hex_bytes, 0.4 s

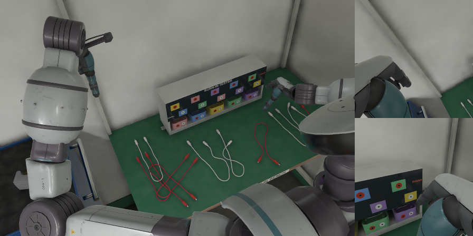R 355 1012 1066, -52 82 24, 27 -12 96, 83, tips 21 -14 152, 22 125 154, 8 55 93. L -327 586 743, 0 100 0, 43 -1 -90, 84, tips 22 14 152, 22 -126 154, 8 -55 93. Base. Camera 1190, -6 73 68, 100 8 0

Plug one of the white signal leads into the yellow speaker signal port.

5897B08548227EFB384C98008008008008008008008008008008008008008008004C4800800800800800800800800800800800800
